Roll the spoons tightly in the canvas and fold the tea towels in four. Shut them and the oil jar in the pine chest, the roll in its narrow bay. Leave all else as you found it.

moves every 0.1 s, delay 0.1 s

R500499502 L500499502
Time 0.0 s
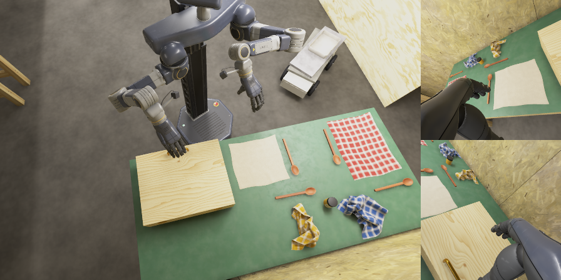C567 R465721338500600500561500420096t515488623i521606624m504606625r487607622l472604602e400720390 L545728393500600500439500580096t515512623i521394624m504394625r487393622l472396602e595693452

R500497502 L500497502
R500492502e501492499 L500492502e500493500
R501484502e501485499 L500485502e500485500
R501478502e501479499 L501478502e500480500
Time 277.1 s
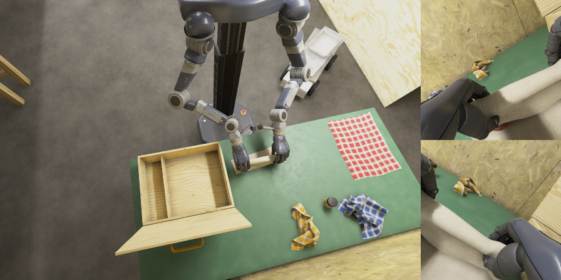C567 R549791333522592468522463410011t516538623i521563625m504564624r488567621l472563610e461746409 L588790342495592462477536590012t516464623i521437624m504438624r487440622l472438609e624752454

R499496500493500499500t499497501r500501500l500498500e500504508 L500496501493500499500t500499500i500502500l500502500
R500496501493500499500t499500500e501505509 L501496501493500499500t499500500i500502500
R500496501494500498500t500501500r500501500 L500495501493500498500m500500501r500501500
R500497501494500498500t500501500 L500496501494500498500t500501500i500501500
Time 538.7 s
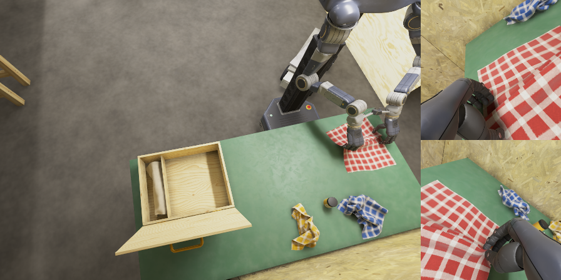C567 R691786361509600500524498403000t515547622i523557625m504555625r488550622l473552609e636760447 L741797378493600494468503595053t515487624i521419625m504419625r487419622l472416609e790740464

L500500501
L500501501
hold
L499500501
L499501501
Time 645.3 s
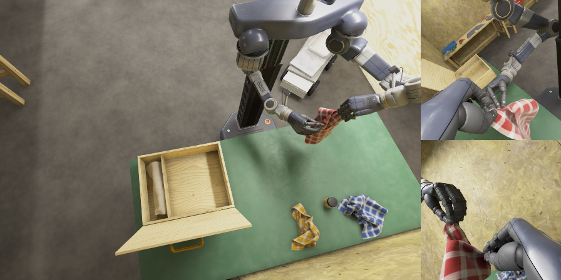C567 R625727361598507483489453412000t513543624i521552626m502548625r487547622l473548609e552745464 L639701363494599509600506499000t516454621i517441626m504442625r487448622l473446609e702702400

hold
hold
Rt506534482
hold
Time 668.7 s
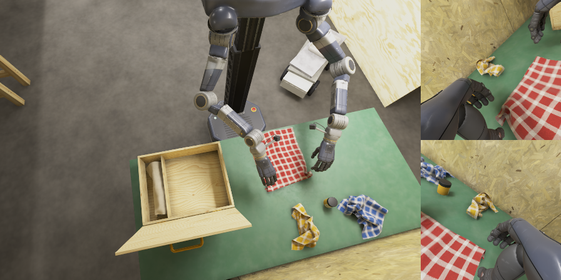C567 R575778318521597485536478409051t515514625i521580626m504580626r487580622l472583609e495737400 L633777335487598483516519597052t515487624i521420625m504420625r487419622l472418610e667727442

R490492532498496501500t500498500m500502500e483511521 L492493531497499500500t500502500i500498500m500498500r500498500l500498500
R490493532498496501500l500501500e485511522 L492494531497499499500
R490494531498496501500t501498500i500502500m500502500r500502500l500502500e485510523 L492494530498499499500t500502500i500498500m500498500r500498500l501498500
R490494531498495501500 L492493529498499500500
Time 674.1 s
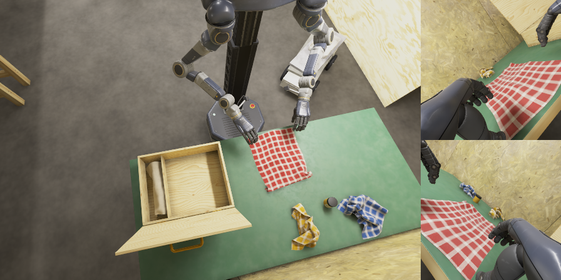C567 R557785372532588465553453429064t515507625i521586626m504586626r487588622l472589609e465744455 L619785391489588454512547587064t515493624i521414625m504414625r487413622l473412610e661739507

R503499485 L504500485 B484500500
R503499485 L504500485 B484500500
R503499486 L503499486 B484500500
R504499485 L503499485 B483500500
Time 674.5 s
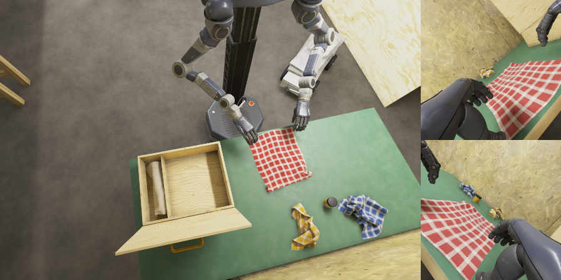C567 R557785372532588465553453429064t515507625i521586626m504586626r487588622l472589609e464744455 L619785391489588454511547587064t515493624i521414625m504414625r487413622l473412610e662739507

R504500485 L503499485 B483500500
R503500486 L504499486 B484500500
R503499487 L504499487 B485500500
R503499487 L503499487 B486500500
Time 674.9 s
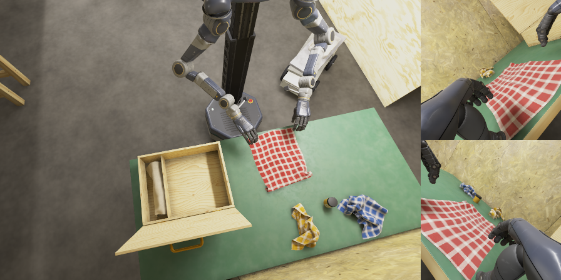C567 R557785372532588465553453429064t515507625i521586626m504586626r487588622l472589609e464743455 L619785391489588454511547587064t515493624i521414625m504414625r487413622l473412610e662739507

R503499487 L503500487 B486500501
R503499488 L503500488 B487500500
R502499490 L502499490 B488500500
R502499491 L502499491 B490500500
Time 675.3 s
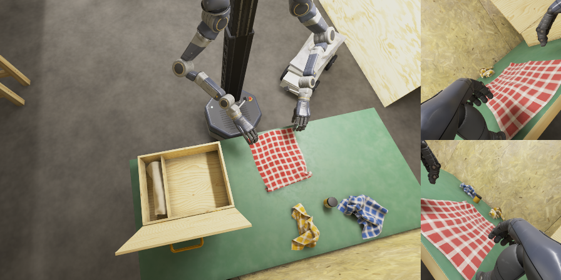C567 R557785372531588465553453429064t515507625i521586626m504586626r487588622l472589609e464742455 L619785391489588454511547587064t515493624i521414625m504414625r487413622l473412610e661738507

R502500492 L502499492 B491500500
R502500493 L502499493 B492500500
R501500495 L501500495 B493500500
R500499497 L501499497 B495500500
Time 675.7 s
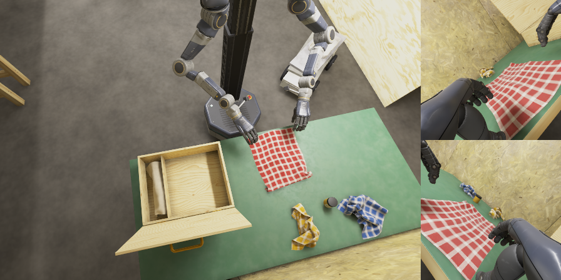C567 R557785372532588465553453429064t515507625i521586626m504586626r487588622l472589609e465741455 L619785391489588454511547587064t515493624i521414625m504414625r487413622l473412610e661737507

R500499498 L500499498
B499500500
L500500500
L500500501500501500500
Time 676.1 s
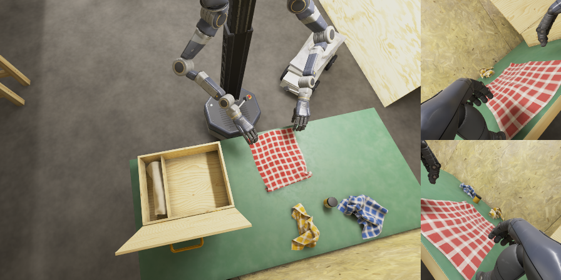C567 R557785372532588465553453429064t515507625i521586626m504586626r487588622l472589609e465741455 L619785391489588454511547587064t515493624i521414625m504414625r487413622l473412610e661737507

hold
hold
hold
hold
R499504503498500499500t500499500m500501500 L500504503498500500500t500499500i500501500m500501500r500501500
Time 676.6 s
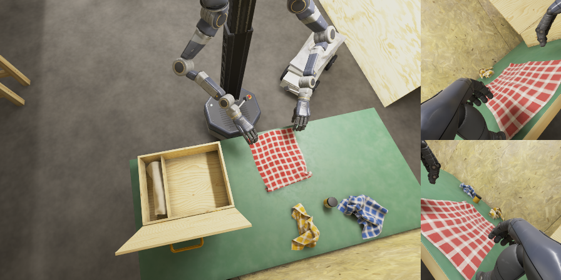C567 R557785372532588465553453429064t515507625i521586626m504586626r487588622l472589609e465741455 L619785391488588454512547587064t515493624i521414625m504414625r487413622l473412610e661737506

R499509506497500499500 L500508504497499499500l499500500
R499510508497501499500 L500510505496499499500l499498499
R499510508496501499500i500502500 L500510506496499499500i500501500l499500499
R500510508496501498500t500504500i500499500m500498500 L500510506496499499500m500501500
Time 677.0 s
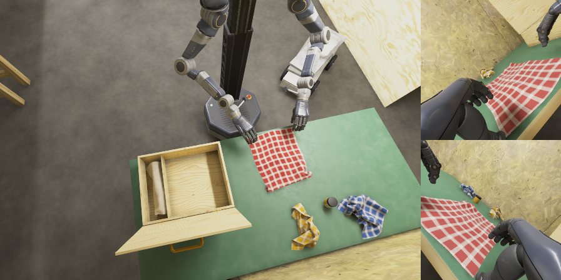C567 R557788374532587462552450431065t515507625i521586626m504587625r487588622l472589609e467745461 L619788392490586450512550586063t515492624i521414625m504414625r487414622l473414610e656742511

R500510507497501498500t500501500i500500499m500499500 L500510505496499499500i500501500r500501500l500499499
R499511507497500499500t500505500i500499500m500498500 L500511504497499500500t500499500l499497499
R499511507496500499500t500499500i500501500m500500499r501499500 L500510505497499500500i500501500l499497499
R499511508496501499500i500499500m500501500 L500510505496499499500t501495500i500503500m500501500r500501500
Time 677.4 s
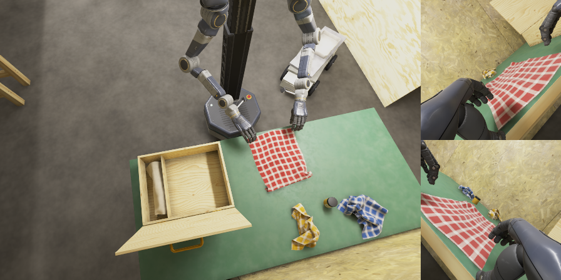C567 R557793377534583456550444433061t515510625i521587625m504586625r487588622l472589609e473752472 L619793394491583445511555583062t515492624i521415625m504415625r487415622l473416611e646749517

R500513507497501499500t501496500i500499500m500501500 L500510504496499499500t500499500i500501500
R501514504t502492500 L500509502
R501515501t504488501 L500508500
R501517499t506484501 L500508499
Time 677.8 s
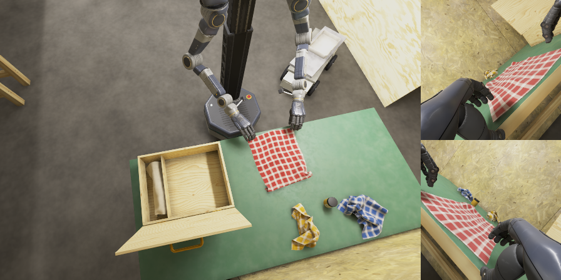C567 R556795379535581452548441436053t510518623i521586626m504586625r488587622l472589609e476754477 L619797395493581441510559580059t515490624i521417625m504416625r487415622l473417611e639752519

R501519498t508481501 L501507499
R501521497t509478501 L501508498
R501523496t511474501 L500508497
R501525496t512471501 L500508497
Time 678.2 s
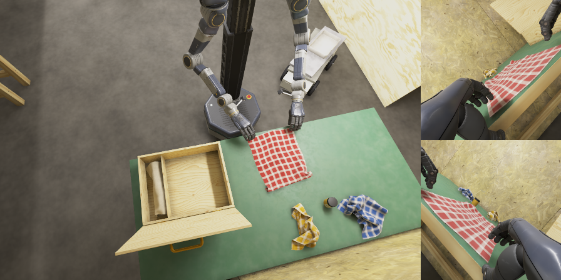C567 R556795380535581452549441436049t510522622i521586626m504586625r488587622l472589609e476754477 L619800396493581441511559580059t515490624i521417625m504416625r487415622l473417611e637753519

R502527495501500499500t513467501 L501509497
R503529495t514463500 L502509496
R503532494t516461499 L501509495
Rt517458498
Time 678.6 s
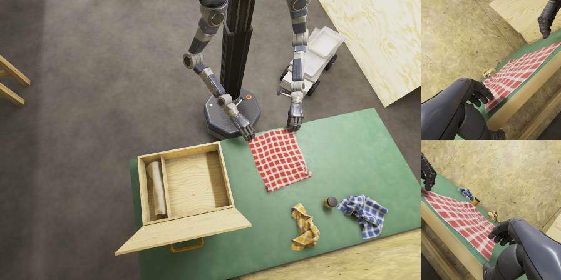C567 R556796381535580451548440436046t510525622i521586626m504586625r488587622l472589609e477754478 L619802396493581441511559580059t515490624i521417625m504416625r487415622l473417611e635754518

R502503495501500500500t519456498i500498500m500498500r500498500l500498500 L502502495
Rt520455498
Rt501497500i500499500l500498500
Rt491520504
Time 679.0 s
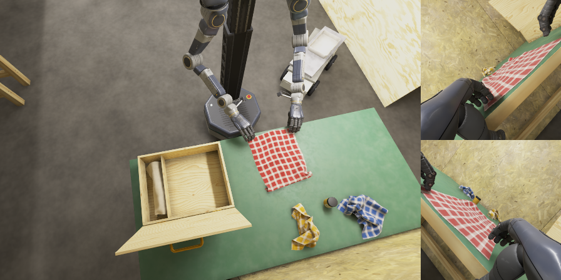C567 R557798378534582453550442435086t528483620i521584626m504585625r488585622l472587609e477754477 L620804394492581442510558580059t515490624i521416625m504416625r487415622l473417611e636754518

Rt488524504
Rt492516501
hold
Rt499497500i500505500m500505500r500505500l500504500 Lt500501500i500499500m500499500r500499500
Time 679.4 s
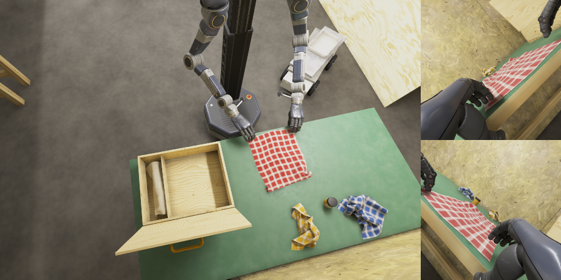C567 R556797380535581452549441436063t516507625i521584626m504585625r488585622l472587609e477754478 L619803395493581442510559580059t515490624i521416625m504416625r487415622l473417611e636754519

R500503500t500494500i500507500m500506500r500507500l501504500 L500501500l501501500
R499504502 L500501502t500502500i500498500m500498500r500498500l500498499
R499504503l500503499
R499504502r500500499l499503499 L499500503t500502500i500498500m500498500r500498500l499493498
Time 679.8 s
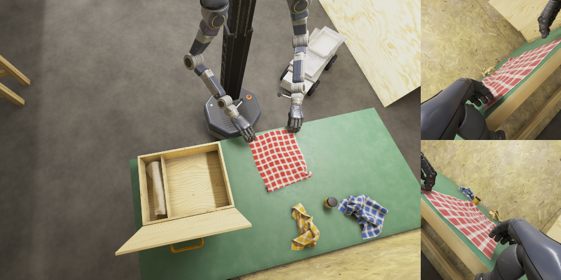C567 R556798379535581452549441436071t515504625i521590626m504590625r488591622l473590609e477754478 L620804395493581442510559580061t515491624i521416625m504415625r487414622l474419611e635754519

R499505501l499503499 Lt500502500i500498500l499492498
R499505501 L500501502t500502500i500498500m500498500r500498500l499492498
R499506502 L500501502t500502500i500498500l499494498
R499505502i500499500 L500501502t500502500i500498500m500498500r500498500l499496499
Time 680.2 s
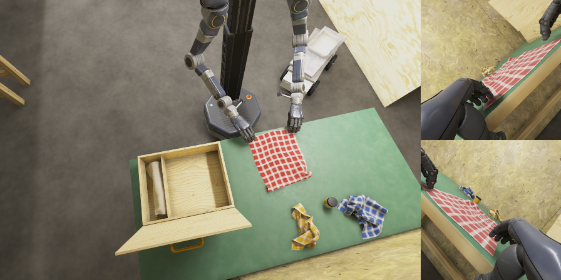C567 R556800380535581452549441436073t515503625i521591626m504590625r488591621l472593608e478755479 L619804395493581442510559580065t515493624i521413625m504413625r487412622l473413610e635754519

R499504502500500499500 L500500502l499497499
R499505502 L500500503t500502500i500498500m500498500r500498500l499496499
R499506502 Lt500502500
R499505502 L499501502l500498499
